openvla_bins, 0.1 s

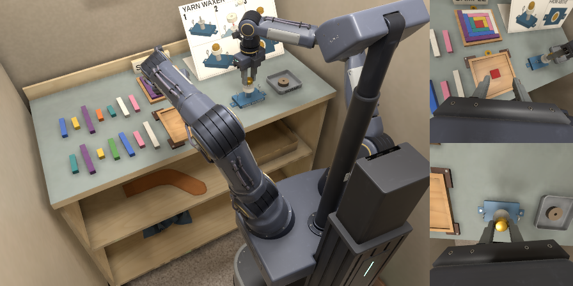R 127 -237 1304, 5 68 73, 81 -46 37, 30. L -115 -169 1144, 17 14 97, 97 -21 -14, 50. Camera 1742, -5 -68 -73

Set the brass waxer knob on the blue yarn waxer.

128 129 129 128 128 128 47 128 128 128 128 128 128 116
